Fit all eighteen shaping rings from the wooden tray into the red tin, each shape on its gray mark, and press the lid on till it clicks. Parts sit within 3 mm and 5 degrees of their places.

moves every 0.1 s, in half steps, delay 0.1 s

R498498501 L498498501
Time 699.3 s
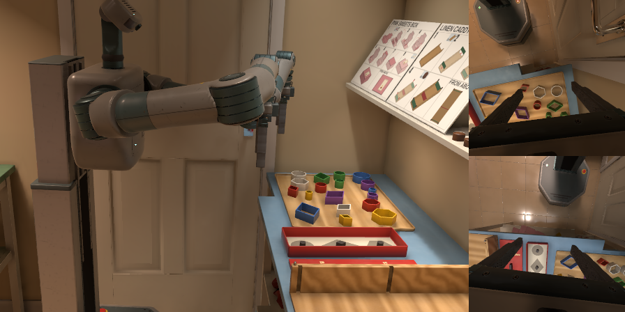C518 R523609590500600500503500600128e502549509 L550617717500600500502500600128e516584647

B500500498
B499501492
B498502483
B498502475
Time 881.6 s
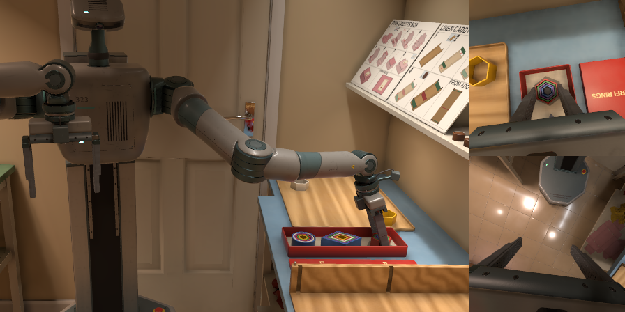C518 R406609512500600500595500532128e322549504 L619670585534594502507500400053e515599559

L498498501499500498507
hold
hold
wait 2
L498484501
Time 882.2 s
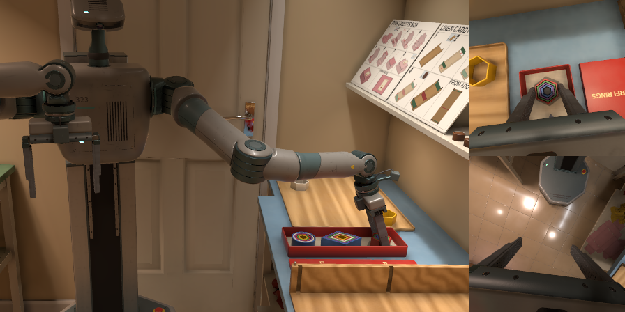C518 R406609512500600500595500532128e322549504 L619671584535594502507500400060e514600559

L498470501
L497450503
L493442511
L484452535501500502500
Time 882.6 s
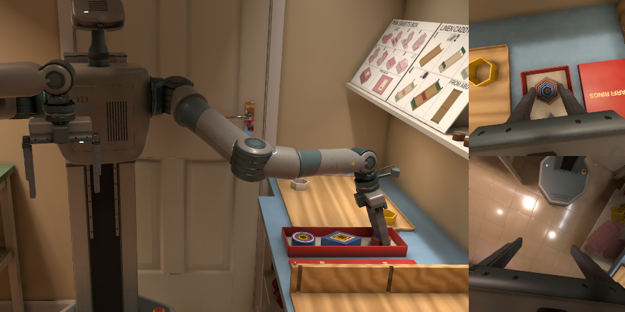C518 R406609512500600500595500532128e322549504 L619667585535594502507500400060e514597559

L473472564501500504500
L461490597499500504500
L452496617500502506500
L450498628500502506500
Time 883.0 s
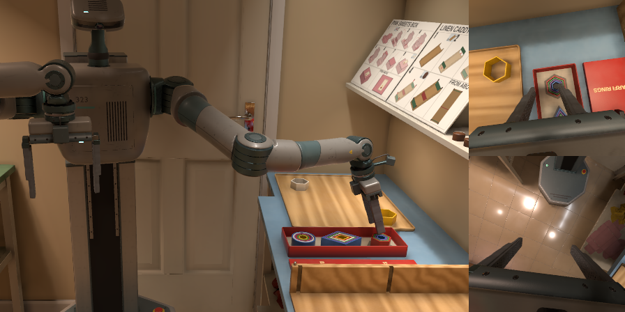C518 R406609512500600500595500532128e322549504 L615661593534594502507500400060e515594558

L447498633500502506518
L447498633500502506500
L445498634500502506500
L445498634500502506500
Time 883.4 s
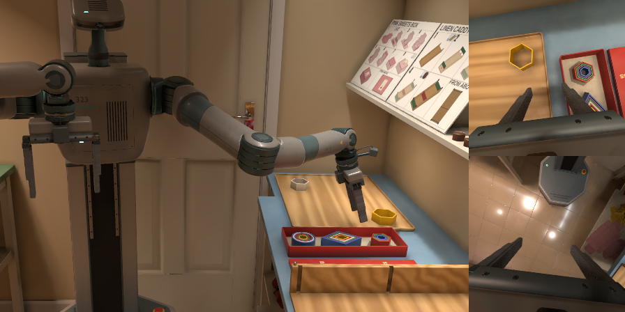C518 R406609512500600500595500532128e322549504 L607661615531595502505500400078e520595562

L445498634500502506500
L445498634500502506500
L445498632500502506500
L445498632500502506500
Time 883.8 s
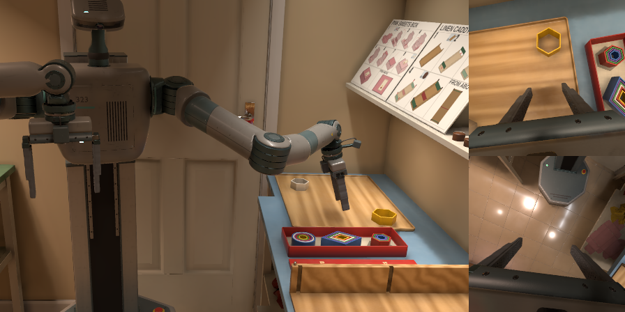C518 R406609512500600500595500532128e322549504 L598661638528596501504500400078e528597570

L445498632500502506500
L447498633500502506500
L447496633502500506500
L445498634502500506500
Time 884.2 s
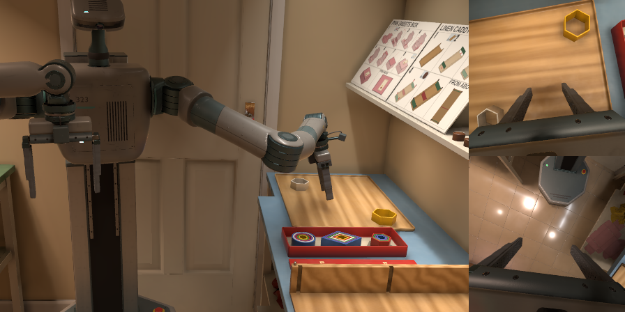C518 R406609512500600500595500532128e322549504 L589661660524597500503500400078e539599583

L445498632500502506500
L445500634500502506500
L447500631500502506500
L449500620500502506500
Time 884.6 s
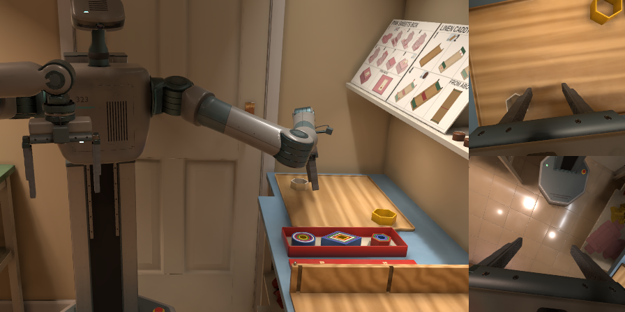C518 R406609512500600500595500532128e321549504 L580662682521598500502500400078e549601600

L457498605
L468498576
L480498547501500502500
hold
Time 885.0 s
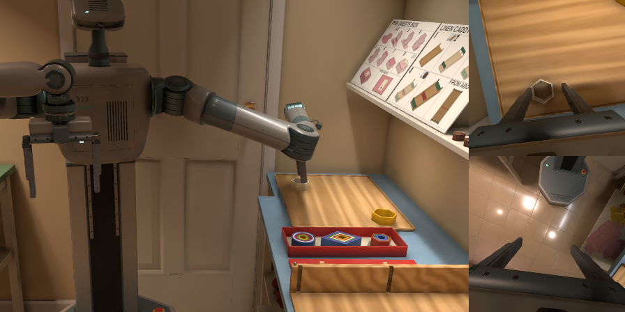C518 R406609513500600500595500532128e321549504 L573662701519598500501500400078e555601617

hold
hold
hold
L499504503
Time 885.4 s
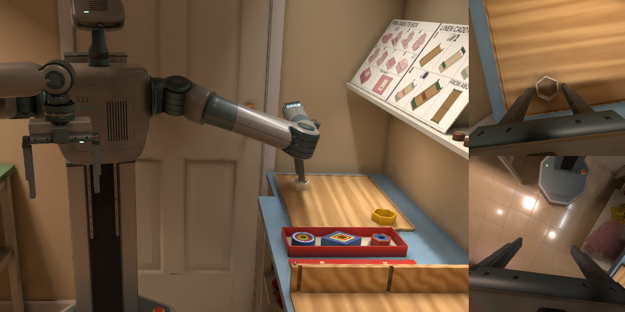C518 R406609512500600500595500532128e321549504 L572662703518598500501500400078e556601619

L499512503
L499528503
L499538503
L498538501
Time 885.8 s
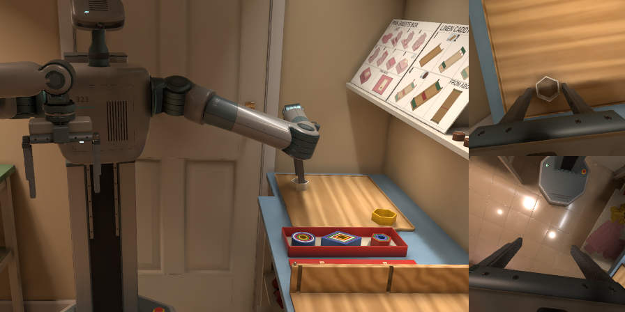C518 R406609512500600500595500532128e322549504 L572665703518598500501500400078e555601620

L500528500
L498516501
hold
hold
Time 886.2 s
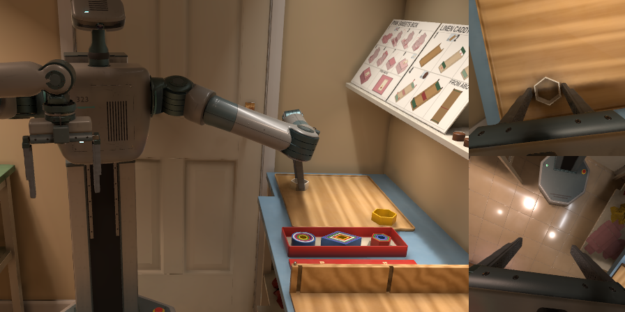C518 R406609512500600500595500532128e321549504 L572670703518598500501500400078e555603619

L498498501501500502478
hold
hold
hold
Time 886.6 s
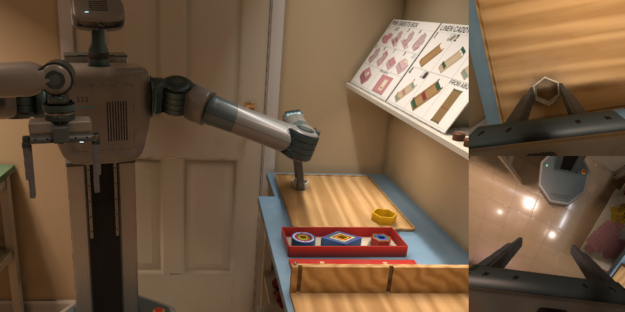C518 R406609512500600500595500532128e321549504 L572670703517599500501500400062e555603619

L499498503499500498492
hold
hold
L496498501500500500500
hold
